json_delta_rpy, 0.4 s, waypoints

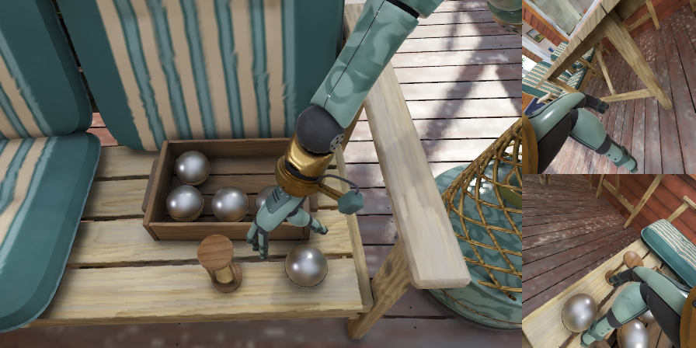R 475 -247 457, -14 30 -94, 83 -48 -28, 81, tips 13 -10 103, 18 89 104, 3 90 105. L 498 295 569, 0 0 -100, -100 0 0, 81, tips 13 10 103, 18 -89 104, 3 -89 105. Camera 633 -100 948, -35 -45 -82, -73 68 -7

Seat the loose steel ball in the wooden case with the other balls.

{"right": {"position": {"x": -7.0, "y": 21.4, "z": -62.1}}, "left": {"position": {"x": 0.0, "y": -0.1, "z": -0.4}, "rotation": {"roll": 0.0, "pitch": -0.1, "yaw": 0.0}}}
